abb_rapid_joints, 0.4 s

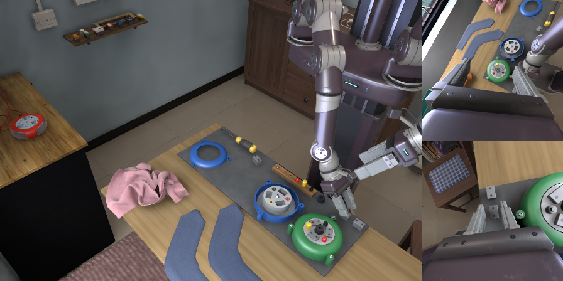R joints -49 71 42 47 112 27 31, 329 260 55, -1 63 -78, 100 1 -1, 35. L joints 38 29 12 118 70 46 3, 426 281 344, 43 -53 -73, -90 -31 -31, 94. Torso joints 871. Base. Camera 1125 474 976, -50 -55 -67, -74 67 0
T_ROB_R: MoveAbsJ [-48.6,71.2,42.0,46.6,111.9,27.3,31.3], vmax, fine, tool0;
T_ROB_R: g_MoveTo 35.4;
T_ROB_L: MoveAbsJ [37.7,29.5,11.7,117.7,70.3,46.4,2.6], vmax, fine, tool0;
T_ROB_L: g_MoveTo 94.0;
Set_torso [870.7];
Set_base [0.0,0.0,0.0];

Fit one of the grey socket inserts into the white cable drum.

T_ROB_R: MoveAbsJ [-48.9,74.3,40.4,44.7,111.6,27.0,31.9], vmax, fine, tool0;
Set_base [0.1,0.0,0.0];
